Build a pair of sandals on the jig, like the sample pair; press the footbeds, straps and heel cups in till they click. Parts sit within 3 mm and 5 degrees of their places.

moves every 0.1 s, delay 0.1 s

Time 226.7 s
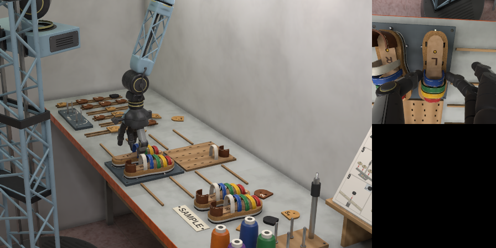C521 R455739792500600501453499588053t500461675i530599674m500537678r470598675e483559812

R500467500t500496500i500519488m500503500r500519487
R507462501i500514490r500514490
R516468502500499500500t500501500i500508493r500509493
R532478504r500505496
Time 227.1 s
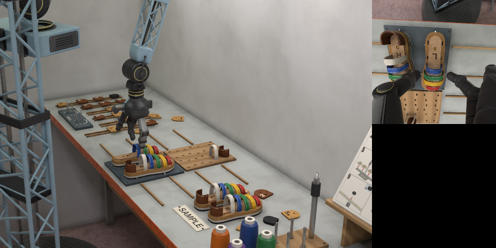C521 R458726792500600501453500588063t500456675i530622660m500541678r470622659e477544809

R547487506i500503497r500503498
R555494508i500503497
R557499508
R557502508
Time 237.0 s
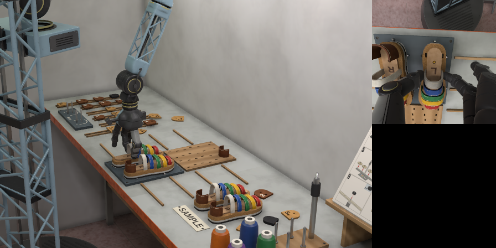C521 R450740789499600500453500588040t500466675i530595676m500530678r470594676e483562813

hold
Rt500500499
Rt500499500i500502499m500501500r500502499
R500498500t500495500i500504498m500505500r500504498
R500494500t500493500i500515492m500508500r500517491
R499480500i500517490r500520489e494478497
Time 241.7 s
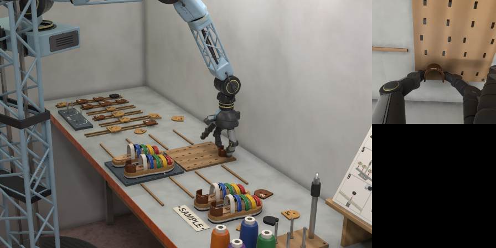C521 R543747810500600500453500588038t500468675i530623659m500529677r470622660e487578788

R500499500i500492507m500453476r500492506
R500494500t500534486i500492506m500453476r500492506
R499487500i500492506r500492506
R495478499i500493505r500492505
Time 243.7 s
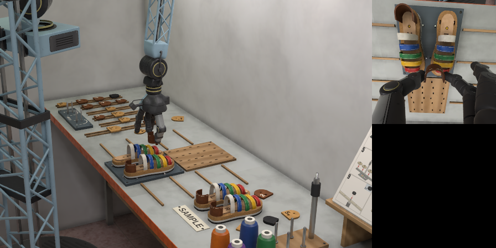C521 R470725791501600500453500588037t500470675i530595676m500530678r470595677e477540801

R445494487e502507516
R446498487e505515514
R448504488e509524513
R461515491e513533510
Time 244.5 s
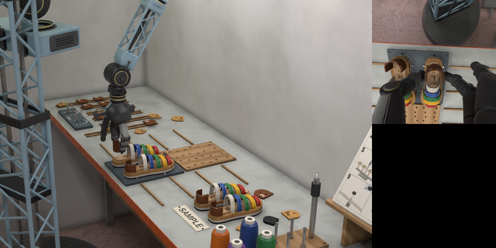C521 R440732783500600500453500588037t500470675i530595676m500530678r470595677e482557811

R500509501e502512501
R500503500e501503500
Re500502500
hold
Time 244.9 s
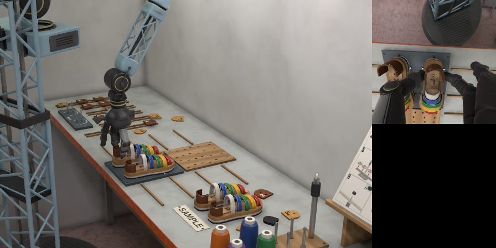C521 R440736783500600500452500588037t500470675i530595676m500530678r470595677e484564812

hold
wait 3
R500501499500501500500
R500502498500501501500
R500503498
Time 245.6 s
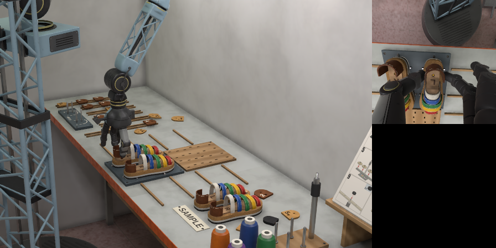C521 R440736783500600500453500588037t500470675i530595676m500530678r470595677e484564812

R501503499
R500504500
R500505500t500533487m500449473
R499507500
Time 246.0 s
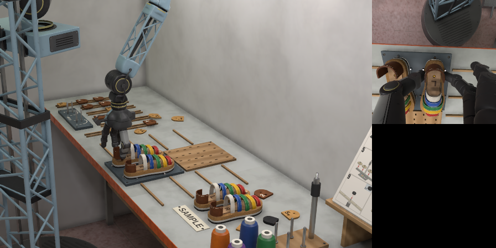C521 R440738783499600500453500588037t500470675i530595676m500530678r470595677e484565811

R500509500
R500512500
R500513500
R500515500t500534486m500450475
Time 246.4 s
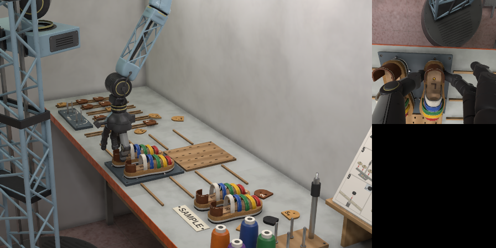C521 R440740783499600500453500588037t500469675i530595676m500530677r470595677e485568811

R500517500
R500517501
hold
hold
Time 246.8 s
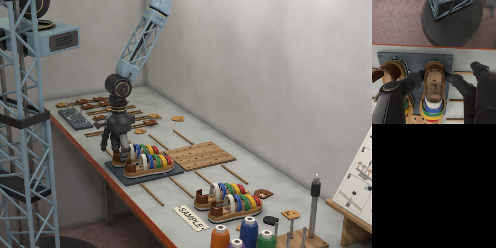C521 R440741782499600500453500588037t500470674i530595676m500530676r470595677e485569812

R500509501t500530489m500455481
R500502500t500527491m500459484e501501497
R500499500t500526491m500461485e500498497
R500496500t500525492m500463487e499496498
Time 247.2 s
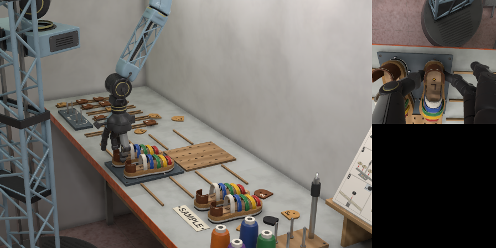C521 R440741783499600500453500588038t500469675i530595676m500530676r470595677e485568811

R500496500t500524492m500465487
R500497500t500523492m500465487
R500499500t500522493m500465487
Rm500466487
hold
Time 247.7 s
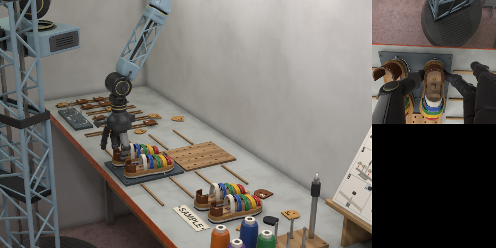C521 R440740783499600500453500588038t500469675i530595676m500530677r470595677e485567810

Rt500522493m500467488
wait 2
R500501500t500511497m500483495
R500502500t500500499m500499500
Rt500499500m500501500
hold
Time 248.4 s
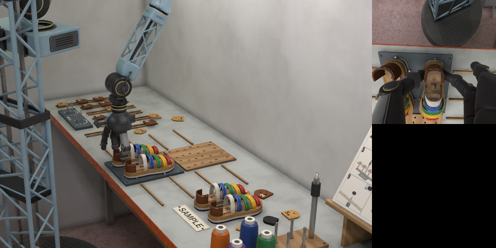C521 R440740783499600500453500588042t500467675i530595676m500532677r470595677e485568810

Rt500500499
R500499500t500499500m500501500
R500498500t500495500i500502499m500504500r500502499
R500494500t500490500i500515492m500510500r500516491
R499480500t500488500i500519489m500511500r500519489
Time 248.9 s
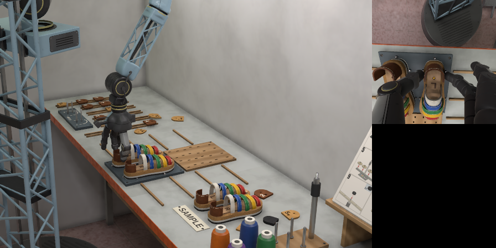C521 R440740783499600500453500588048t500464675i530596676m500535678r470596676e485567811

R500465501t500488500i500519488m500512500r500519488
R504454502t500489500i500516489m500510500r500515489e483446503
R508451504i500511491r500511491e478443514
R510456505500500499500i500507494r500507494
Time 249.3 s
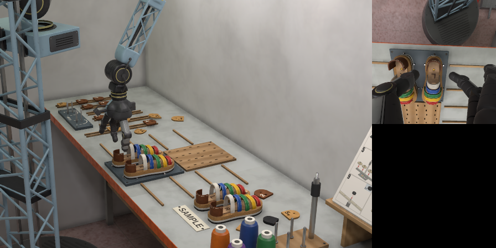C521 R441723783499600500453500588076t500450675i530621660m500549678r470620660e479547812

R509464505r500504497
R506478503
R504489501
R501497501
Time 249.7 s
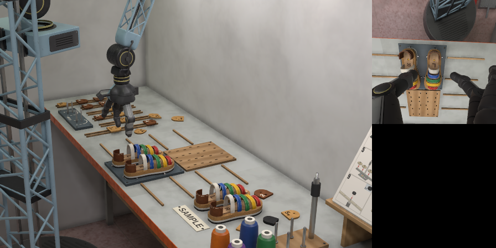C521 R444713785500600500453500588079t500448675i530624657m500550678r470625657e473535813

hold
hold
hold
hold
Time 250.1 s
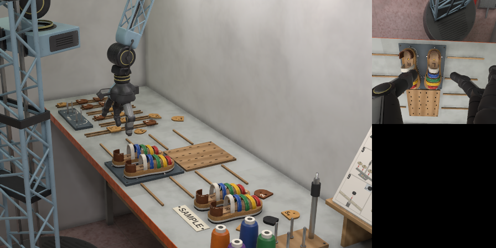C521 R444712785500600500453500588079t500448675i530624657m500550678r470624657e472534813

hold
hold
hold
hold
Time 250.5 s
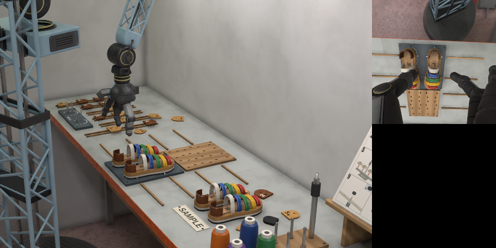C521 R444712785500600500453500588079t500448675i530624657m500550678r470624657e472534813

hold
hold
hold
hold
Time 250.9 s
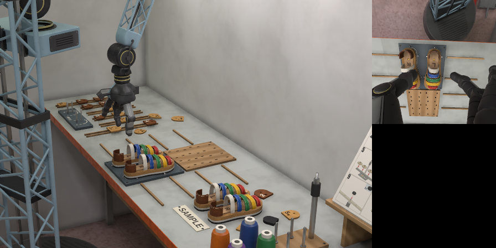C521 R444712785500600500453500588079t500448675i530624657m500550678r470624657e472534813

done
